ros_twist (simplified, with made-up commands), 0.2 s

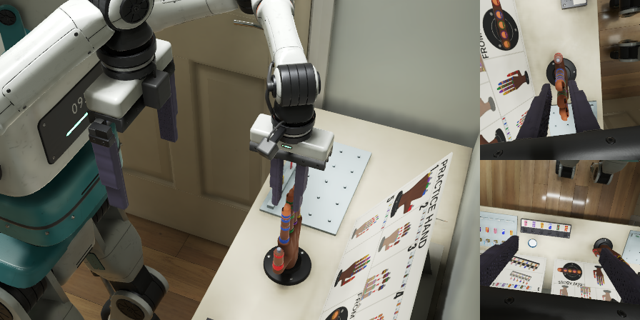R 360 -139 477, 0 0 -100, 0 100 0, 128. L 497 78 242, 0 0 -100, -100 -2 0, 27. Base. Camera 729 -650 1094, -29 65 -70, 92 40 -1

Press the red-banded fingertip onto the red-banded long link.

right_twist: {linear: {x: 0.000, y: 0.000, z: 0.000}, angular: {x: 0.00, y: 0.00, z: 0.00}}
right_gripper: {position: 0.128}
left_twist: {linear: {x: -0.007, y: 0.060, z: 0.113}, angular: {x: 0.00, y: -0.01, z: 0.41}}
left_gripper: {position: 0.027}
cmd_vel: {linear: {x: 0.000, y: 0.000}, angular: {z: 0.00}}
